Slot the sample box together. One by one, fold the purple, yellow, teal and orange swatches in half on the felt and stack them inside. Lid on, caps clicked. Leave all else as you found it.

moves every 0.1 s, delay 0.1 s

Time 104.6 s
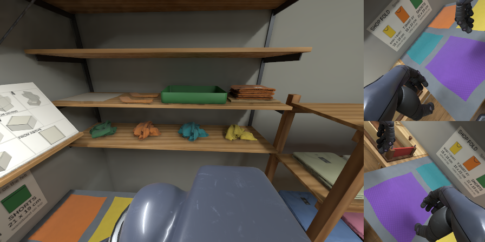C522 R438660302500600500404500473036t515522624i521572625m504572625r488573622l473575609e504644258 L433660247500600500591500458036t515479624i521427625m504427625r487427621l472425610e483648170 E414522

B491464500
B494474500
B497484500
hold
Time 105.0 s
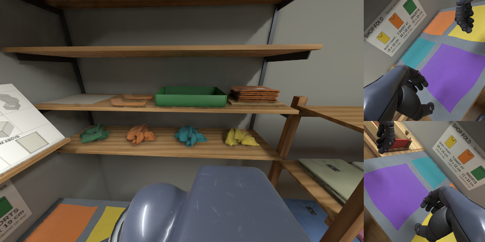C522 R438660301500600500404499473036t515522624i521572625m504572625r488573622l473575609e505644259 L433660246499600500591501458036t515479624i521427625m504427625r487427621l472425610e483648171 E414522

hold
hold
hold
hold
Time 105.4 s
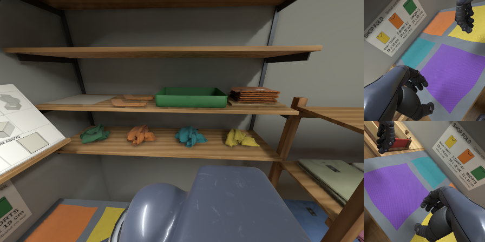C522 R438660302500600500404500473036t515522624i521572625m504572625r488573622l473575609e506644262 L433660247500600501591500458036t515479624i521427625m504427625r487427621l472425610e485648174 E414522

hold
hold
hold
hold
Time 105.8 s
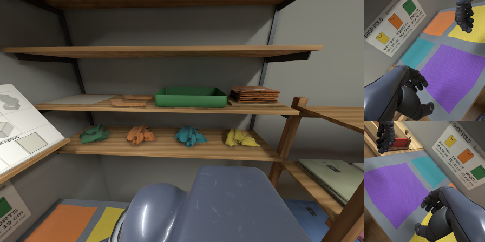C522 R438660302500600500404500473036t515522624i521572625m504572625r488573622l473575609e505644261 L433660247500600500591500458036t515479624i521427625m504427625r487427621l472425610e484648173 E414522

E508503
E527512
E556525
E587539
